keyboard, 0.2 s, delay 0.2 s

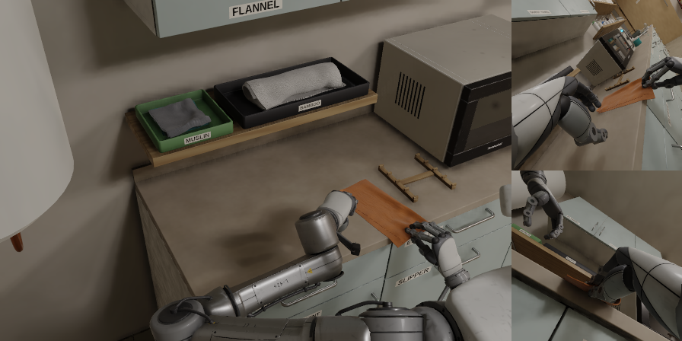R 413 986 1023, -54 7 84, -4 -100 6, 0, tips 17 41 136, 27 54 136, 7 56 137, -11 52 132. L 212 895 964, 16 88 45, -41 47 -78, 45, tips 14 -20 134, 25 -81 135, 7 -81 135, -11 -82 131. Base. Camera 996, 0 61 80, 100 1 0

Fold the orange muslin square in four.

R> d1 r11 s3 k6 l4
